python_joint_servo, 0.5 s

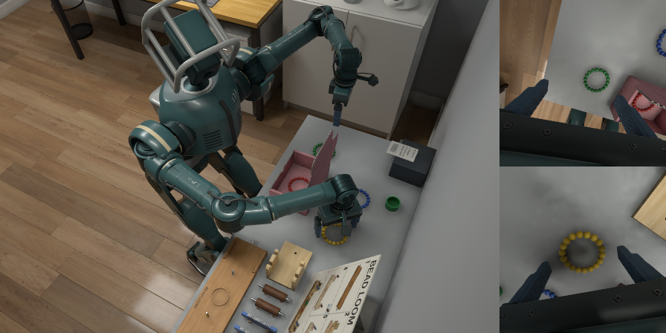R joints 90 7 -88 60 -91 91 -90, 555 -16 42, 0 1 -100, -59 -80 -1, 104. L joints 131 70 -110 118 -69 99 -115, 363 307 165, 0 -1 -100, 30 -95 1, 104. Torso joints 266. Base. Camera 792 -619 1127, -43 46 -78, 78 62 -6
right.servo_j([1.569, 0.120, -1.533, 1.048, -1.581, 1.596, -1.577])
right.gripper.move(0.104)
left.servo_j([2.280, 1.216, -1.928, 2.059, -1.212, 1.729, -2.004])
left.gripper.move(0.104)
torso.move(0.266)
base.move(0.000, 0.000, 0.000)

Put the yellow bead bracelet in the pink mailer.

right.servo_j([1.524, 0.121, -1.555, 1.048, -1.607, 1.548, -1.571])
